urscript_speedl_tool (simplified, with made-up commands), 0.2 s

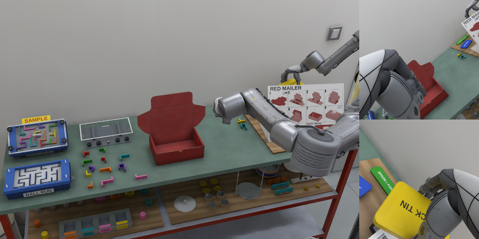R 662 1102 1950, 0 100 0, -63 0 78, 84, tips 10 -4 133, 25 96 135, 6 96 135, -11 97 131. L 180 839 1200, -2 97 26, 8 26 -96, 0, tips 22 -47 87, 19 -52 134, 7 -47 80, -11 -43 71. Base. Camera 1274, 1 57 82, 100 -1 0

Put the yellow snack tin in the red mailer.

right: speedl(in_tool([0.205, 0.112, -0.067, 0.01, -0.04, -0.38]), a=5)
right: rq_move(85)
right: set_thumb([0.000, 0.000, 0.000])
right: set_index([0.000, 0.000, 0.000])
right: set_middle([0.000, 0.000, 0.000])
right: set_ring([0.000, 0.000, 0.000])
left: speedl(in_tool([-0.002, -0.001, 0.001, 0.00, 0.00, 0.00]), a=5)
left: rq_move(255)
left: set_thumb([0.000, 0.000, 0.000])
left: set_index([0.000, 0.000, 0.000])
left: set_middle([0.000, 0.000, 0.000])
left: set_ring([0.000, 0.000, 0.000])
set_base([0.000, 0.000, 0.00])
